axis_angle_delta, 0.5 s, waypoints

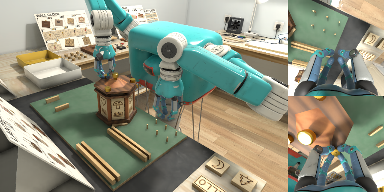R 379 -38 170, -1 0 -100, 2 -100 0, 15, tips 0 -15 123, 14 0 122, 0 14 123, -14 0 123. L 381 298 147, -1 0 -100, -91 40 1, 17, tips 0 15 123, 15 0 123, 0 -15 123, -15 0 123. Base. Camera 836 662 524, -61 -63 -48, -73 68 2

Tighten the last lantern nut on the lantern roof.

right position: 0.0 0.0 0.1; rotation: -0.03 -0.03 -1.00 0.7; gripper: 2.3; thumb: 0.0 -0.4 0.0; index: 0.4 0.0 0.0; middle: 0.0 0.4 0.0; ring: -0.4 0.0 0.0
left position: 0.0 0.0 0.0; gripper: 1.7; thumb: 0.0 0.0 0.0; index: 0.0 0.0 0.0; middle: 0.0 0.0 0.0; ring: -0.1 0.0 0.0
base: 0.0 0.0 0.0
